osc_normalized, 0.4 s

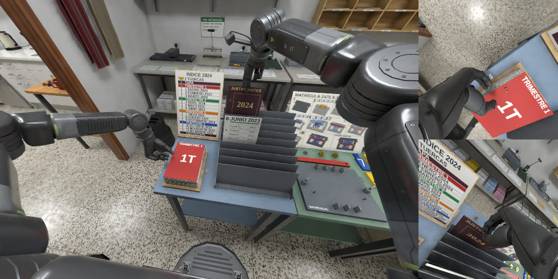R 657 -64 336, -13 0 -99, 99 -2 -13, 0, tips 15 40 124, 24 54 125, 7 53 125, -10 40 66, -21 39 59. L 457 259 81, 1 -75 -66, 1 -66 75, 35, tips 15 -23 124, 24 -73 124, 6 -73 125, -10 -41 62, -22 -40 55. Base. Head 8 45. Camera 75 12 600, 70 10 -71, 14 -99 0

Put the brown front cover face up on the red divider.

[-0.008, 0.005, 0.492, -0.004, -0.124, -0.002, 1.00, 0.004, 0.055, -0.028, -0.006, -0.031, -0.012, -0.002, -0.025, -0.017, 0.000, 0.000, -0.018, 0.005, 0.000, -0.014, 0.000, 0.128, 0.242, -0.070, -0.088, -0.100, 0.31, 0.000, -0.007, 0.004, -0.003, 0.041, 0.009, 0.000, 0.017, 0.004, 0.001, -0.002, 0.008, -0.001, 0.000, 0.010, 0.000, 0.000, 0.000, 0.000, 0.000]
